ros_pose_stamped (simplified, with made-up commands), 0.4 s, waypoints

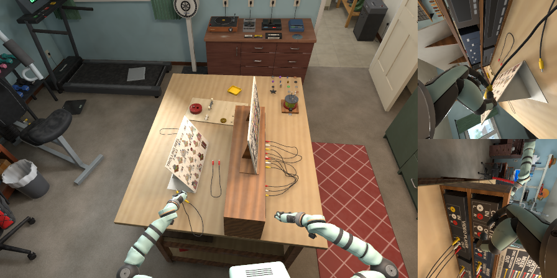R 510 -197 218, 70 0 -71, 0 100 0, 10, tips 15 24 91, 14 56 92, 5 37 62. L 660 333 208, 74 39 -55, -46 89 0, 2, tips 15 -28 90, 16 -48 92, 6 -38 53. Base. Camera -5 111 1413, 65 3 -76, -3 -100 -6
right_pose: {position: {x: 0.5096, y: -0.1974, z: 0.2176}, orientation: {x: 0.000, y: 0.925, z: -0.001, w: 0.381}}
right_gripper: {position: 0.0100}
right_thumb: {thumb_x: 0.0147, thumb_y: 0.0236, thumb_z: 0.0906}
right_index: {index_x: 0.0145, index_y: 0.0557, index_z: 0.0918}
right_middle: {middle_x: 0.0055, middle_y: 0.0365, middle_z: 0.0621}
left_pose: {position: {x: 0.6600, y: 0.3329, z: 0.2079}, orientation: {x: -0.209, y: 0.856, z: 0.114, w: 0.459}}
left_gripper: {position: 0.0024}
left_thumb: {thumb_x: 0.0149, thumb_y: -0.0283, thumb_z: 0.0900}
left_index: {index_x: 0.0164, index_y: -0.0483, index_z: 0.0916}
left_middle: {middle_x: 0.0057, middle_y: -0.0381, middle_z: 0.0528}
base: {forward: 0.0000, left: 0.0000, turn_left: 0.000}

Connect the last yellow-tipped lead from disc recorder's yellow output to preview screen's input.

right_pose: {position: {x: 0.5096, y: -0.1976, z: 0.2176}, orientation: {x: 0.001, y: 0.925, z: -0.001, w: 0.381}}
right_gripper: {position: 0.0103}
right_thumb: {thumb_x: 0.0146, thumb_y: 0.0236, thumb_z: 0.0906}
right_index: {index_x: 0.0148, index_y: 0.0565, index_z: 0.0911}
right_middle: {middle_x: 0.0055, middle_y: 0.0367, middle_z: 0.0619}
left_pose: {position: {x: 0.6532, y: 0.3286, z: 0.2912}, orientation: {x: -0.148, y: 0.799, z: 0.104, w: 0.573}}
left_gripper: {position: 0.0000}
left_thumb: {thumb_x: 0.0160, thumb_y: -0.0311, thumb_z: 0.0881}
left_index: {index_x: 0.0163, index_y: -0.0443, index_z: 0.0896}
left_middle: {middle_x: 0.0057, middle_y: -0.0382, middle_z: 0.0527}
base: {forward: 0.0001, left: 0.0002, turn_left: 0.000}
